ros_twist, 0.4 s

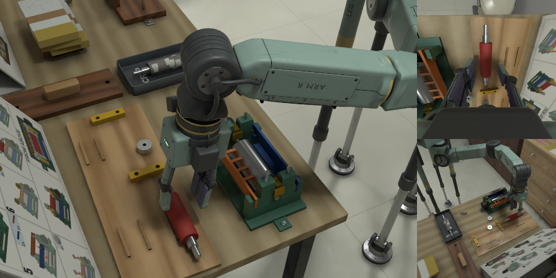R 850 -26 859, 14 -7 -99, 89 -42 16, 45. Camera 1224 328 1514, -54 -44 -72, -65 76 2

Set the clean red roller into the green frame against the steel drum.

twist: {linear: {x: 0.004, y: -0.001, z: -0.030}, angular: {x: 0.00, y: 0.00, z: 0.00}}
gripper: {position: 0.042}
